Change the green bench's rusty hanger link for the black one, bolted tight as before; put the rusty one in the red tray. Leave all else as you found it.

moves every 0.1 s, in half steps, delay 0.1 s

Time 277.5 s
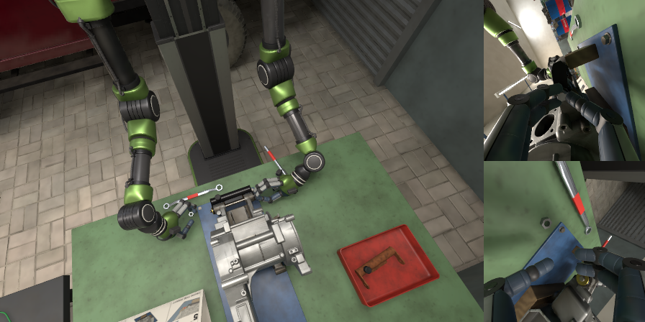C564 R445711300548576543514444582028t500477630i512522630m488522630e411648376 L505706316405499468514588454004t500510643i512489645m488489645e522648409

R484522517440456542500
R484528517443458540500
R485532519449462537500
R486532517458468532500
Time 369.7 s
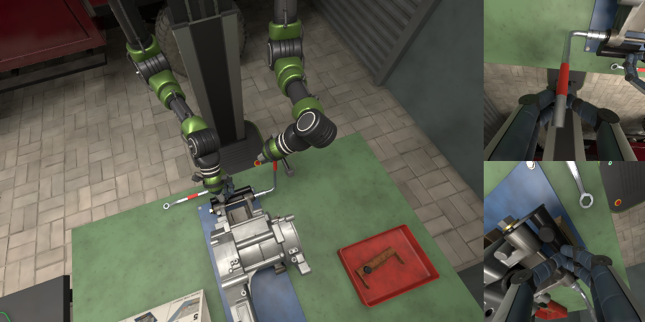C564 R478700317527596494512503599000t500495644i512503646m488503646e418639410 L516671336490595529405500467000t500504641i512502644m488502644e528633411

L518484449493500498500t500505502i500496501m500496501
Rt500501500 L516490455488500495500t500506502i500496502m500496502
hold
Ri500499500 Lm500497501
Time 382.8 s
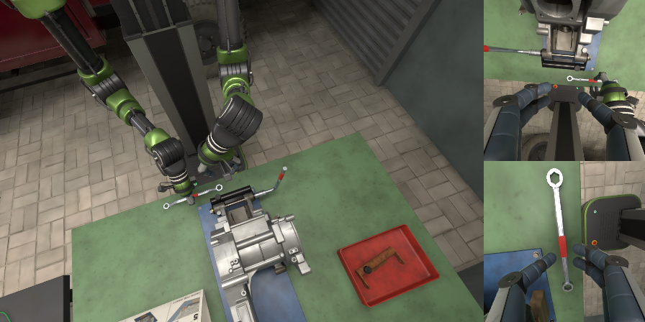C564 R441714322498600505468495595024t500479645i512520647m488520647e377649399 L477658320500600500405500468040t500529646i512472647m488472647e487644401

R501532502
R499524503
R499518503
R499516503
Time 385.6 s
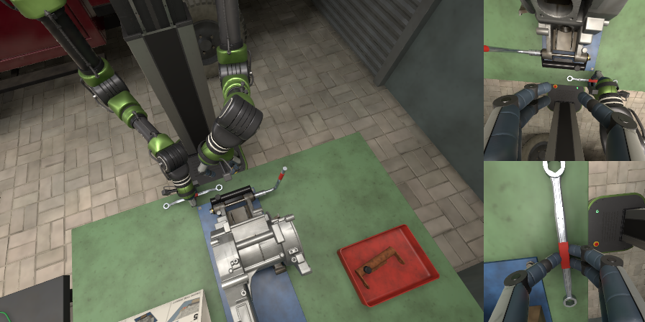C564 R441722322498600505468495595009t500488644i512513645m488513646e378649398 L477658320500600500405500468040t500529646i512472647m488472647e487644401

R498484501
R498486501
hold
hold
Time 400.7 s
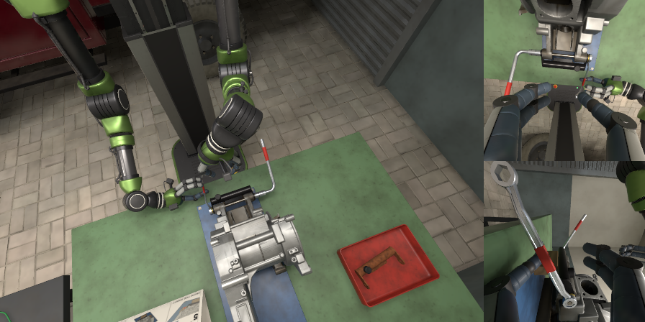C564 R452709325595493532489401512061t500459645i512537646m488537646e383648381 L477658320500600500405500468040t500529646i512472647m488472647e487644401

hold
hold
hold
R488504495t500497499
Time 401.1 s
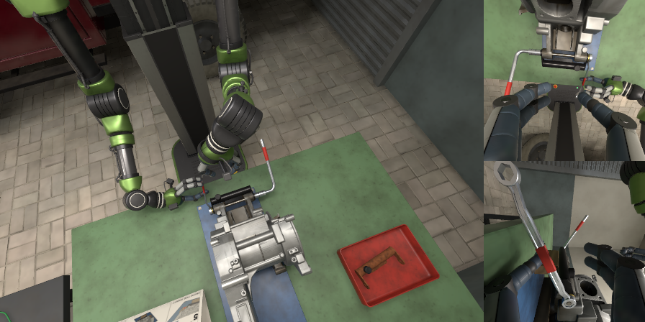C564 R452709325595495532490402514060t500461646i512538646m488538646e383648381 L477658320500600500405500468040t500529646i512472647m488472647e487644401

R477500493
R464486492
R459470496
R463444503t500498500
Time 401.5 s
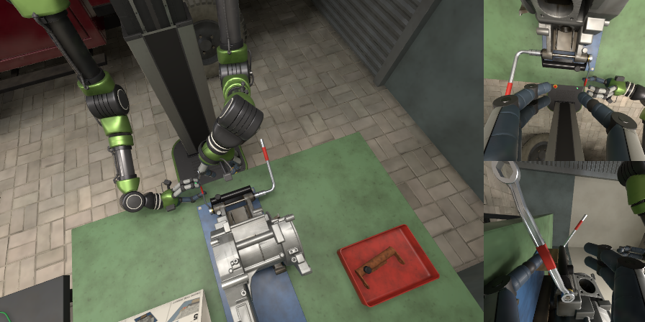C564 R448709324595494532489402514063t500458645i512538646m488538646e382648381 L478658320500600500405500468040t500529646i512472647m488472647e487644401

R474424510t500501500
R485414519t500503500
R494412523
R499418523
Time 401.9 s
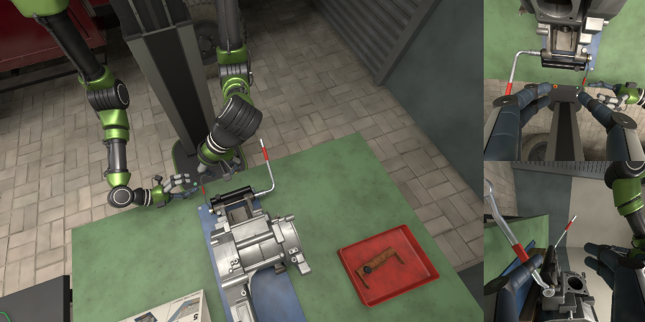C564 R444697325595494532489402515062t500459645i512538646m488538646e381649388 L477658320500600500405500468040t500529646i512472647m488472647e487644401

R500426521
R499440517
R500452513
R500470508
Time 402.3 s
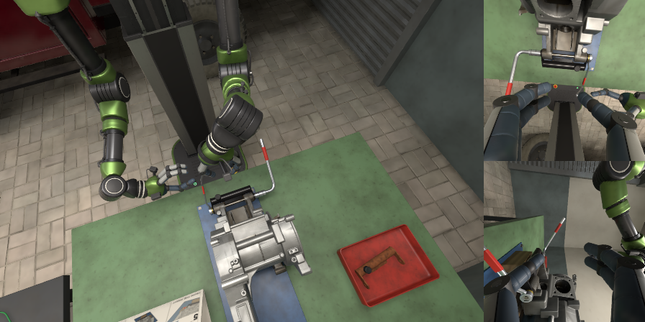C564 R444685329595494532489402514061t500460645i512538646m488538646e380649396 L477658320500600500405500468040t500529646i512472647m488472647e487644401

hold
hold
hold
hold
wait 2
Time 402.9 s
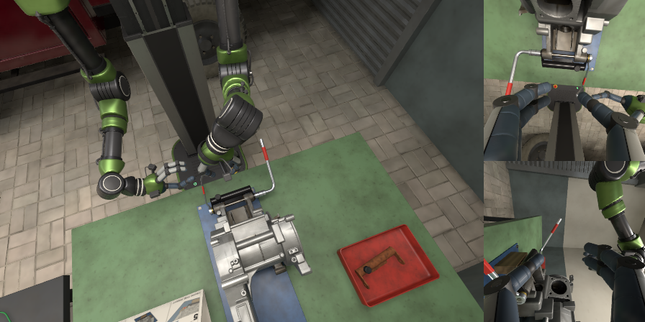C564 R444682329594493532488402514061t500460645i512538646m488538646e380649398 L477658320500600500405500468040t500529646i512472647m488472647e487644401

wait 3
R491508499493502519500t500508500i500495500m500493500 L503518510510500505500
R482518495487506540500t500511500m500490500 L505538515518498509500
R472530492482510562500t500505500i500495500m500495500 L506550519523498514500
R468534491477514576500t500504500i500495500m500495500 L504546520523498512500
R463536488475516583500t500503500i500495500 L503530516
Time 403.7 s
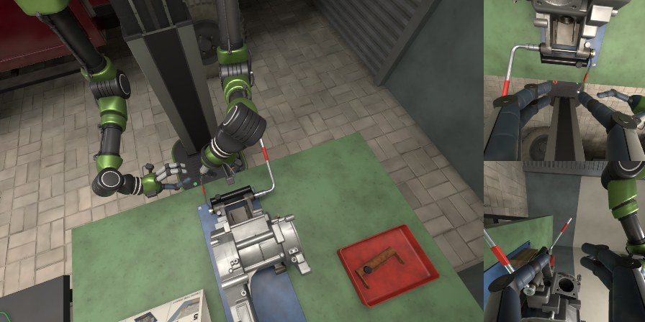C564 R441685328595512530506402520047t500468645i512533646m488531646e379649400 L478663322496600508405499468040t500529646i512472647m488472647e488644401

R459538490472516586500t500500501i500499500m500499500 L501514510508500504500
R457538490470518585500t500504500i500497500m500497500
R456538493467518583500t500501500m500499500
R454538493465518582500t500505499i500496500m500497500
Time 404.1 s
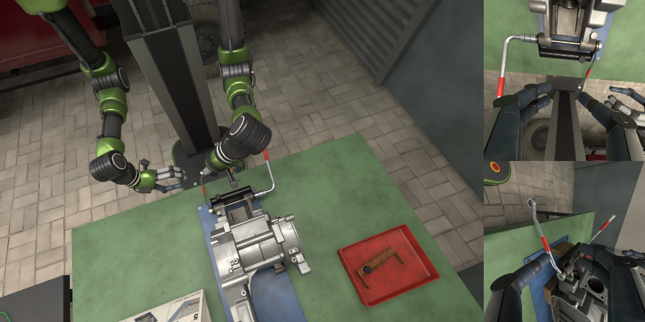C564 R435693326580558516552420530043t500470645i512530646m488529646e377648406 L478667324493599515406498467040t500529646i512472647m488472647e488644401

R452538494465518582500t500499500i500499500m500500501
R452536494463516578500t500499500m500501500
R455534495464516572500m500501500
R462528499468512558500
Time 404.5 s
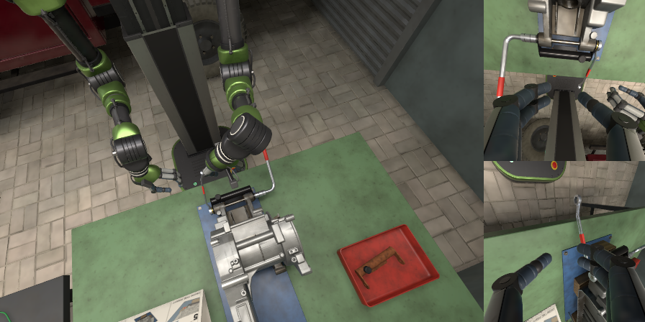C564 R426700324545589494584460535039t500472645i512527646m488527647e373648408 L478667324492599515406498467040t500529646i512472647m488472647e488644401

R470520499472508546500
R482512501482504529500
hold
hold
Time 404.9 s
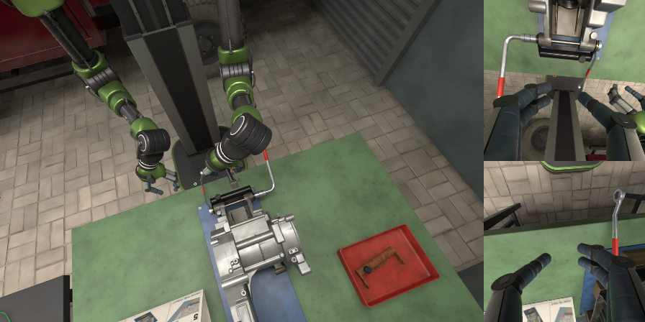C564 R420705323517596477594492534040t500471645i512528646m488528647e370648407 L478667324492599515406498467040t500529646i512472647m488472647e488644401

hold
hold
B500504500
B500515499
B500530499
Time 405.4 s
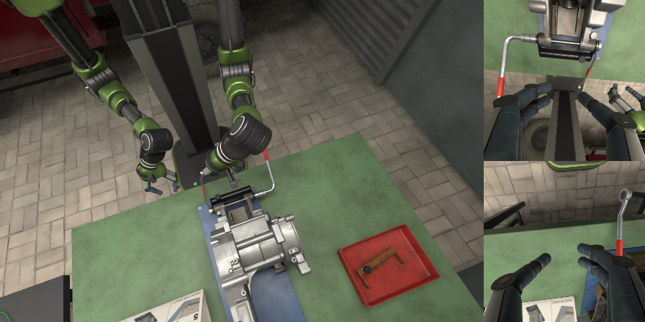C564 R420705323515596476594494534040t500471645i512528646m488528647e370648407 L478667324493599515406498467040t500529646i512472647m488472647e489644401

B500544498
R512496505 B501554498
L510500505 B501558497
B500556498
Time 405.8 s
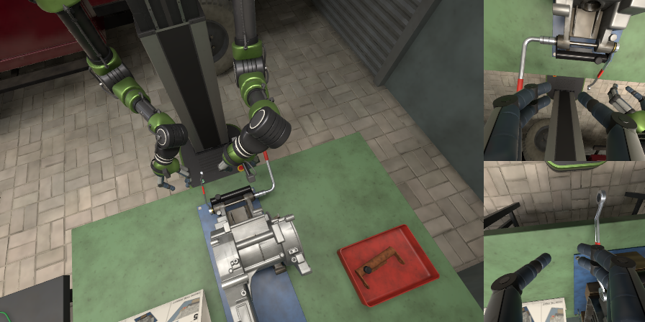C564 R434705328515596476594494534040t500471645i512528646m488528647e385648412 L493667329493599515405498468040t500529646i512472647m488472647e504644406

B500549498
B500537498
B500520499
hold
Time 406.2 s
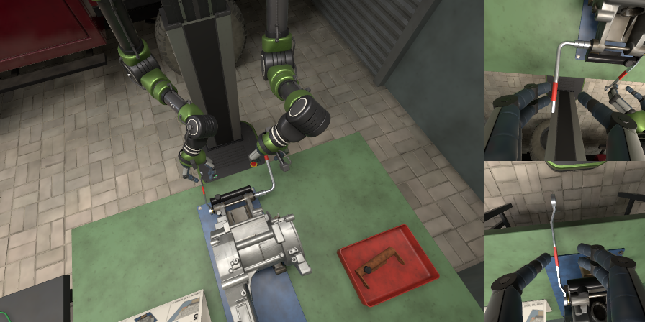C564 R454705335514596475594495533040t500471645i512528646m488528647e404648419 L513667335492599514405497468040t500529646i512472647m488472647e523644412

hold
hold
hold
hold
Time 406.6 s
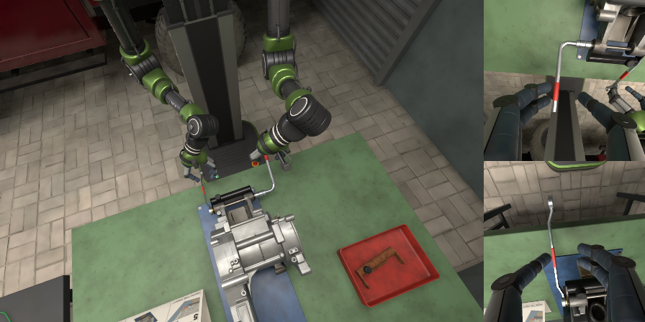C564 R454705335515596476594494533040t500471645i512528646m488528647e406648419 L512667335493599515405498468040t500529646i512472647m488472647e524644412

hold
hold
hold
hold
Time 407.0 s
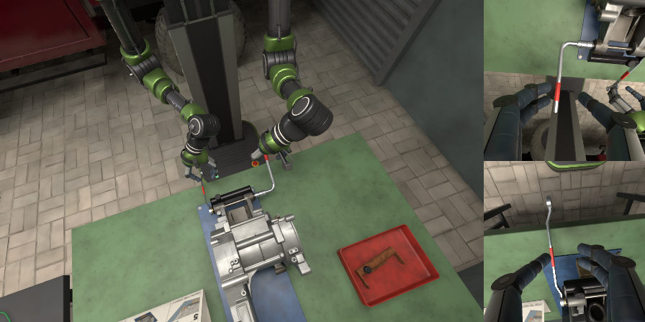C564 R455705335514596475594494533040t500471645i512528646m488528647e406648419 L513667335492599515405497468040t500529646i512472647m488472647e524644412

R488520514506500505500 L496516522506500500500
R479538527511500509500 L497532543511500501500
R469552541515500514500 L496548562515500502500
R464550545515502516500 L493552567515500502500
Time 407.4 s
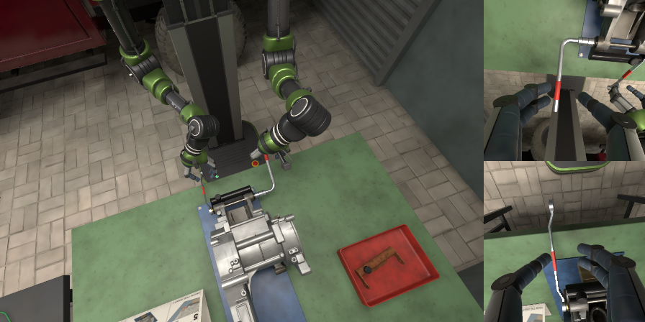C564 R453708337513597478594495533040t500471645i512528646m488528647e405648420 L513669338492598517405498468040t500529646i512472647m488472647e524645414

R470550532512502513500 L491548559515500502500
R480546517511502507500 L489540547511500501500
R491534505 L492526528
R498518501503500501500
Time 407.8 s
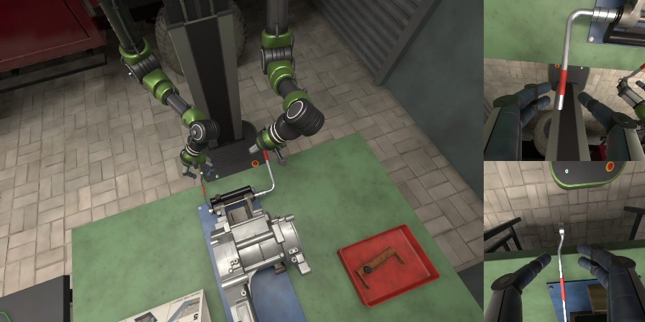C564 R448716343505599485595500532040t500471645i512528646m488528647e405648420 L511677348492596525405500468040t500529646i512472647m488472647e523647422

hold
hold
hold
R499498503 L499498503
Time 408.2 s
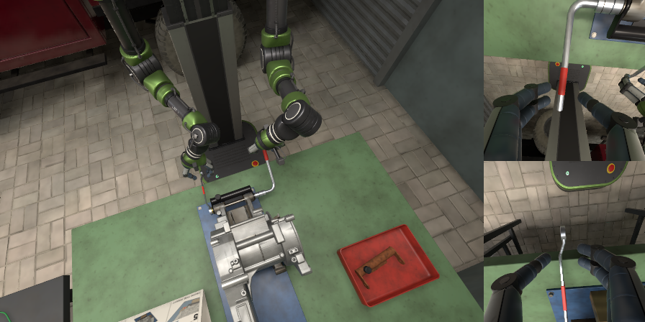C564 R448719342505599487595500532040t500471645i512528646m488528647e406648419 L511679349492596526405500468040t500529646i512472647m488472647e523647423

hold
L499498503
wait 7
R501512502 L497520509
R501524502 L496544514
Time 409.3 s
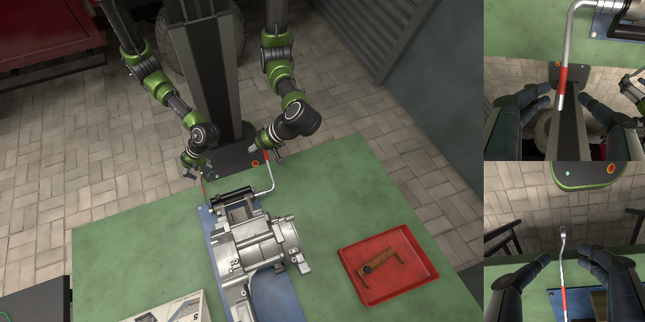C564 R448719343505599487595500532040t500471645i512528646m488528647e406648419 L511679349492596526405500468040t500529646i512472647m488472647e523647423

R501540502 L494570523
R501550502 L493584525501500502500
R501552502 L494588527
R501548502 L494584527
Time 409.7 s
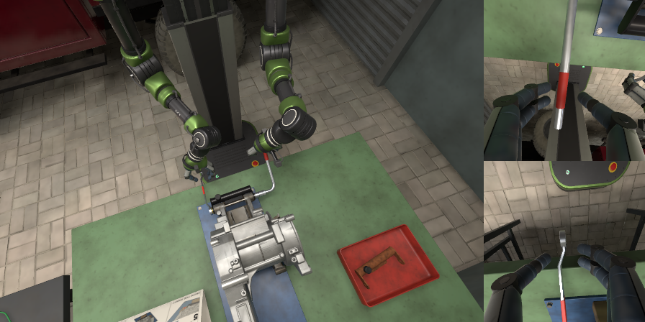C564 R448725343505599487595500532040t500471645i512528646m488528647e407648418 L510690352491596527405500468040t500529646i512472647m488472647e522648427

R503538501500500500500 L494568523500500500500
R501528502t500503500i500496500m500496500 L495554518
R501516502t500504500i500495500m500495500 L496544514495500497500
Rt500508500i500492500m500491500 L496542514491500497500
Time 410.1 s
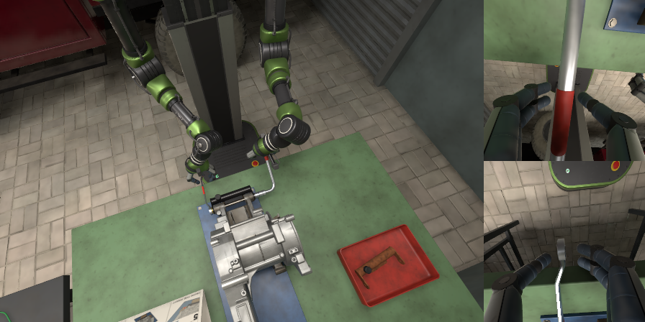C564 R448732343504599487595500532037t500472645i512526646m488526647e408648417 L509701356491596527405500468040t500529646i512472647m488472647e522648432

Rt500511500i500489500m500489500 L496542514486500496500
Rt500502500i500498500m500498500 L496542516484500495500
Rt500511496i500490497m500491497 L497542511484500495500
Rt500504500i500495500m500495500 L497544511484500495500
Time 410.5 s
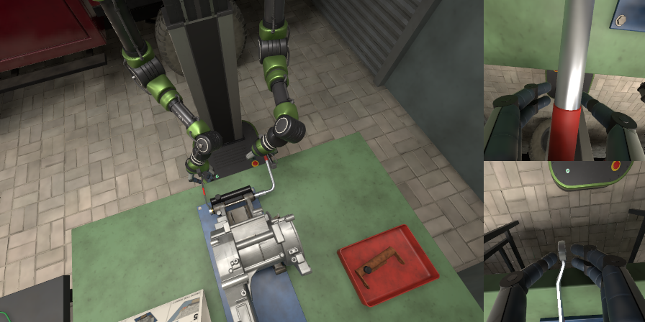C564 R448732343504599487595500532021t500480645i512518646m488518647e408648416 L508709358493598520405500468040t500529646i512472647m488472647e521649437

Rt500502501i500496501m500496501 L495544512486498496500
Rt500500502i500498501m500498501 L495546516489500497500
Rt500503501i500496500m500496500 L493546519491500497500
Ri500495500m500495500 L492546521491500497500
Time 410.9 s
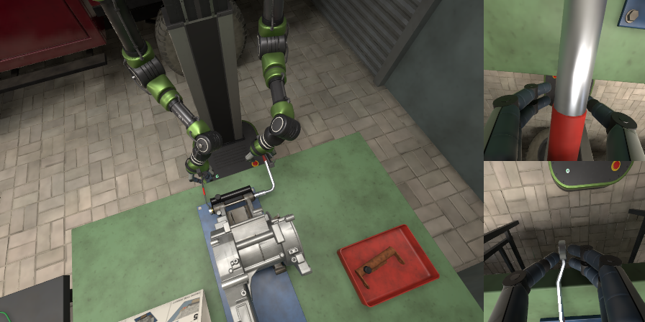C564 R448732343504599487595500532011t500485645i512513647m488513647e408648416 L508716359495599513405500468040t500529646i512472647m488472647e521649442

Rt500505500i500495500m500495500 L494546521491500497500
Rt500505500i500495500m500495500 L494546521491500497500
Rt500505500i500495500m500495500 L495548516491500499500
Rt500505500i500496500 L495548512491500499500
